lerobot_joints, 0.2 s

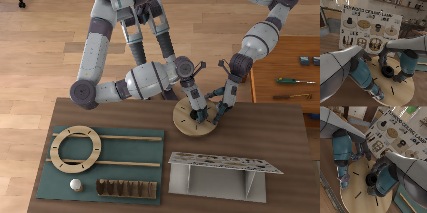R joints 97 39 -76 126 37 -94 80, 646 -37 81, 0 0 -100, 100 -2 0, 57, tips 21 19 153, 34 97 155, 9 97 154. L joints 94 56 -79 120 58 -36 71, 660 32 79, -14 -63 -77, -98 21 0, 85, tips 22 13 152, 22 -130 153, 8 -54 93. Torso joints 394. Base. Camera 1276 -447 1394, -48 17 -86, 40 91 -4
{"right_j1.pos": 96.5, "right_j2.pos": 39.1, "right_j3.pos": -76.4, "right_j4.pos": 125.9, "right_j5.pos": 36.9, "right_j6.pos": -94.1, "right_j7.pos": 80.1, "right_grip.pos": 48, "right_thumb_x.pos": 21.1, "right_thumb_y.pos": 19.5, "right_thumb_z.pos": 152.8, "right_index_x.pos": 33.9, "right_index_y.pos": 97.1, "right_index_z.pos": 154.7, "right_middle_x.pos": 8.8, "right_middle_y.pos": 97.1, "right_middle_z.pos": 154.4, "left_j1.pos": 94.1, "left_j2.pos": 55.9, "left_j3.pos": -79.5, "left_j4.pos": 119.7, "left_j5.pos": 58.2, "left_j6.pos": -36.1, "left_j7.pos": 71.5, "left_grip.pos": 71, "left_thumb_x.pos": 21.7, "left_thumb_y.pos": 13.4, "left_thumb_z.pos": 151.9, "left_index_x.pos": 21.8, "left_index_y.pos": -129.6, "left_index_z.pos": 152.7, "left_middle_x.pos": 8.1, "left_middle_y.pos": -53.9, "left_middle_z.pos": 93.0, "t1.pos": 393.8, "forward.pos": 0.0, "left.pos": 0.0, "turn_left.pos": 0.0}

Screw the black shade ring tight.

{"right_j1.pos": 97.7, "right_j2.pos": 43.2, "right_j3.pos": -77.1, "right_j4.pos": 126.0, "right_j5.pos": 40.9, "right_j6.pos": -81.9, "right_j7.pos": 66.5, "right_grip.pos": 48, "right_thumb_x.pos": 21.2, "right_thumb_y.pos": 19.7, "right_thumb_z.pos": 152.8, "right_index_x.pos": 33.8, "right_index_y.pos": 97.6, "right_index_z.pos": 154.7, "right_middle_x.pos": 8.9, "right_middle_y.pos": 97.1, "right_middle_z.pos": 154.4, "left_j1.pos": 94.1, "left_j2.pos": 55.9, "left_j3.pos": -79.4, "left_j4.pos": 119.7, "left_j5.pos": 58.1, "left_j6.pos": -36.3, "left_j7.pos": 71.6, "left_grip.pos": 71, "left_thumb_x.pos": 21.6, "left_thumb_y.pos": 13.0, "left_thumb_z.pos": 152.1, "left_index_x.pos": 21.6, "left_index_y.pos": -129.8, "left_index_z.pos": 153.0, "left_middle_x.pos": 8.1, "left_middle_y.pos": -53.9, "left_middle_z.pos": 92.9, "t1.pos": 393.1, "forward.pos": 0.1, "left.pos": 0.1, "turn_left.pos": 0.0}
